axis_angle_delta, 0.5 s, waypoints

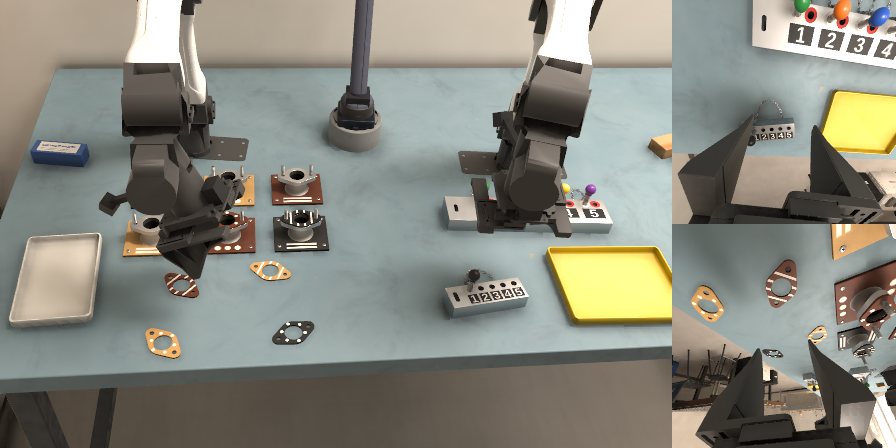R 415 -228 77, 8 45 -89, -99 11 -4, 60. L 331 218 112, -4 2 -100, 2 100 2, 75. Camera 1092 -63 793, -73 3 -68, -2 100 6

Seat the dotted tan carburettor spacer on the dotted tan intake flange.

right position: 9.8 -3.8 -3.1; rotation: 0.12 -0.09 -0.99 29.2
left position: 0.0 0.0 0.0
